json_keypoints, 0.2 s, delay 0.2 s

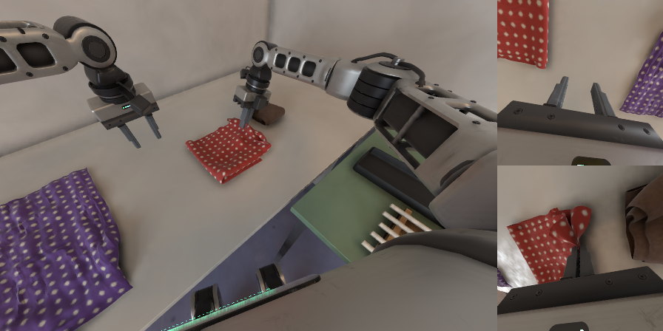R 574 -149 841, -6 33 -94, 37 -87 -33, 3. L 505 131 911, 4 1 -100, -39 92 -1, 43. Base. Head -17 52. Camera 112 -22 1212, 59 -18 -78, -30 -96 0
{"right": {"points": [581.6, -189.1, 953.9, 569.9, -139.2, 844.8, 578.4, -159.2, 837.1]}, "left": {"points": [499.7, 129.8, 1031.2, 492.7, 160.4, 911.2, 517.3, 102.2, 911.5]}, "base": [0.0, 0.0, 0.000], "head": [-0.301, 0.900]}

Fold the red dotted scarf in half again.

{"right": {"points": [582.3, -191.9, 950.8, 569.9, -140.0, 842.6, 579.2, -161.7, 834.0]}, "left": {"points": [499.7, 129.5, 1031.1, 492.7, 160.1, 911.0, 517.3, 101.9, 911.4]}}
